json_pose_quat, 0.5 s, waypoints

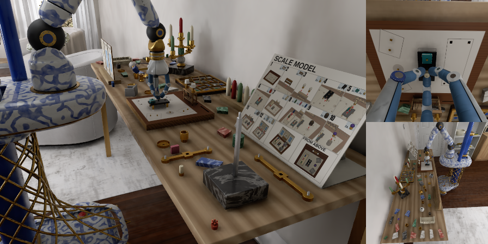R 443 35 838, 0 0 -100, 49 87 0, 9, tips 0 -12 146, 10 6 147, -11 6 147. Base. Camera 78 -1082 1231, 36 84 -40, 92 -39 0
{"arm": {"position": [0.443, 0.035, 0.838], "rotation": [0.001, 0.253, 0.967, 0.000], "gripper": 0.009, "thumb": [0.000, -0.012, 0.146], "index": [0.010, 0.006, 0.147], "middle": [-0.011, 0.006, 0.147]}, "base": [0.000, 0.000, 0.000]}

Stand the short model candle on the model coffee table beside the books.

{"arm": {"position": [0.444, 0.035, 0.829], "rotation": [0.002, 0.253, 0.967, 0.000], "gripper": 0.000, "thumb": [0.000, -0.010, 0.145], "index": [0.006, 0.004, 0.145], "middle": [-0.007, 0.003, 0.145]}}
